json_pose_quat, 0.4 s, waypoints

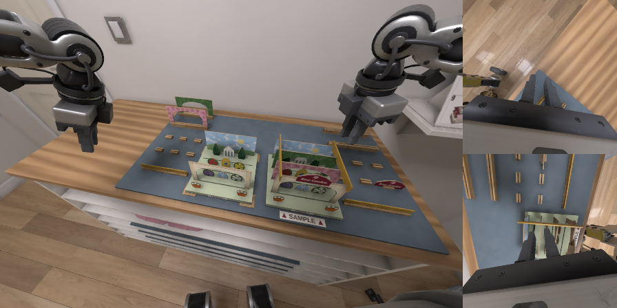R 393 -333 1051, 0 -16 -99, -100 0 0, 18. L 427 302 1052, -7 42 -91, 99 17 0, 18. Base. Head -6 46. Camera 120 -8 1299, 69 -7 -72, -10 -100 0
{"right": {"position": [0.393, -0.333, 1.051], "rotation": [0.056, 0.704, -0.706, 0.056], "gripper": 0.018}, "left": {"position": [0.427, 0.302, 1.052], "rotation": [0.166, -0.630, -0.746, -0.139], "gripper": 0.018}, "base": [0.000, 0.000, 0.000], "head": [-0.098, 0.801]}

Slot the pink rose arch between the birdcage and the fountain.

{"left": {"rotation": [0.165, -0.630, -0.746, -0.140]}, "base": [0.000, 0.000, -0.236]}
